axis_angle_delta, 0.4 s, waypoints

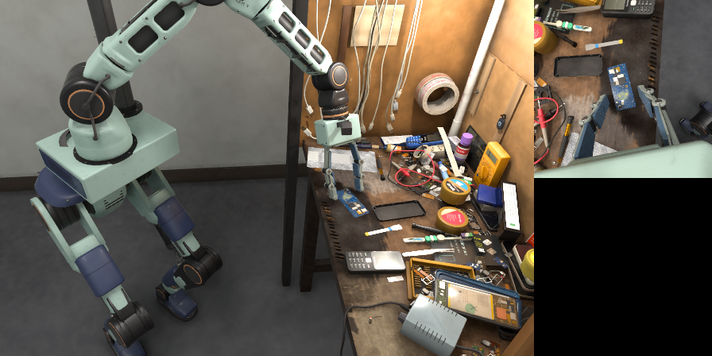R 500 368 31, 40 -18 -90, -43 -90 -1, 65. Camera 859 -366 727, -50 58 -64, 76 65 0

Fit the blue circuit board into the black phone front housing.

position: 0.0 0.0 -0.7; rotation: -0.10 0.10 0.99 0.4; gripper: 5.7
